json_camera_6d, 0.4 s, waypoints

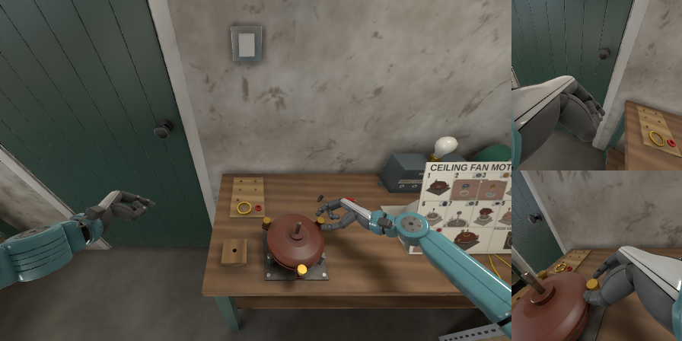R 210 155 615, -82 46 35, -8 -68 73, 18, tips 15 24 124, 16 71 126, 6 43 74. L -285 95 530, 63 17 76, 57 56 -60, 0, tips 21 -44 80, 18 -48 124, 6 -44 74. Base. Head 0 43. Camera 630, 0 -73 -68
{"right": {"position": [0.210, 0.155, 0.615], "rotation": [-0.572, -0.568, -0.592, -0.077, -0.681, 0.728], "gripper": 0.018, "thumb": [0.015, 0.024, 0.124], "index": [0.016, 0.071, 0.126], "middle": [0.006, 0.043, 0.074]}, "left": {"position": [-0.285, 0.095, 0.530], "rotation": [0.526, -0.811, -0.256, 0.571, 0.560, -0.600], "gripper": 0.000, "thumb": [0.021, -0.044, 0.080], "index": [0.018, -0.048, 0.124], "middle": [0.006, -0.044, 0.074]}, "base": [0.000, 0.000, 0.000], "head": [-0.002, 0.750]}

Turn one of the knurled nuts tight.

{"right": {"position": [0.210, 0.155, 0.613], "rotation": [-0.555, -0.700, -0.450, 0.258, -0.659, 0.706], "gripper": 0.019, "thumb": [0.015, 0.024, 0.124], "index": [0.016, 0.070, 0.126], "middle": [0.006, 0.044, 0.075]}, "left": {"position": [-0.285, 0.095, 0.530], "rotation": [0.526, -0.811, -0.256, 0.571, 0.560, -0.600], "gripper": 0.000, "thumb": [0.022, -0.044, 0.080], "index": [0.018, -0.048, 0.124], "middle": [0.006, -0.043, 0.074]}, "base": [0.000, 0.000, 0.000], "head": [-0.003, 0.748]}
